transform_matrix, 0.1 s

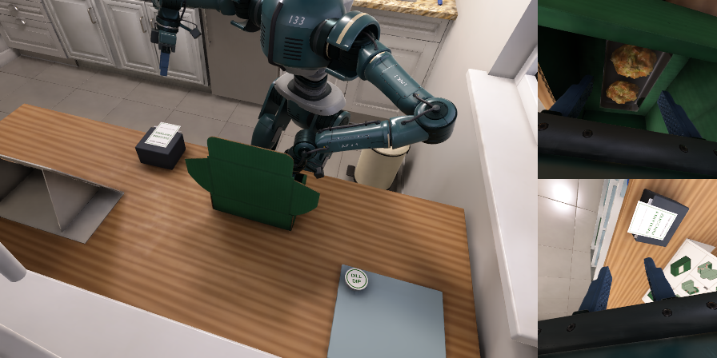R 404 -238 1055, 34 0 -94, 46 87 17, 45. L 386 247 856, 25 -28 -93, 88 47 9, 87. Base. Camera 852 670 1621, -48 -45 -75, -71 70 3
right matrix: -0.817 0.464 0.344 0.404 0.492 0.870 -0.004 -0.238 -0.301 0.166 -0.939 1.055; gripper: 0.045
left matrix: -0.413 0.875 0.252 0.386 0.834 0.475 -0.281 0.247 -0.366 0.094 -0.926 0.856; gripper: 0.087
base: 0.000 0.000 0.000

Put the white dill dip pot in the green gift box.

right matrix: -0.817 0.464 0.344 0.404 0.493 0.870 -0.004 -0.238 -0.301 0.166 -0.939 1.056
left matrix: -0.420 0.871 0.255 0.375 0.830 0.482 -0.279 0.262 -0.366 0.094 -0.926 0.902
